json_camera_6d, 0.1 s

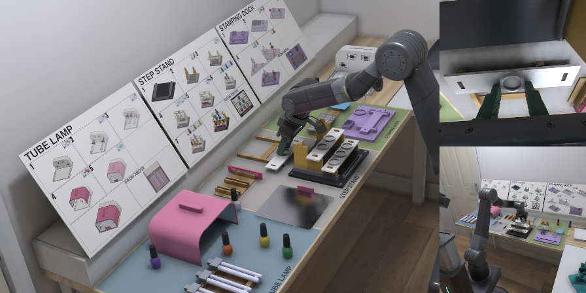R 200 5 1985, -22 71 66, -53 48 -70, 35. Base. Camera 1063, -12 -86 -50
{"arm": {"position": [0.200, 0.005, 1.985], "rotation": [0.818, 0.508, -0.270, -0.530, 0.482, -0.698], "gripper": 0.035}, "base": [0.000, 0.000, 0.000]}

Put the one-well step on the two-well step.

{"arm": {"position": [0.198, -0.020, 1.970], "rotation": [0.817, 0.509, -0.269, -0.530, 0.483, -0.697], "gripper": 0.025}, "base": [0.000, 0.000, 0.000]}
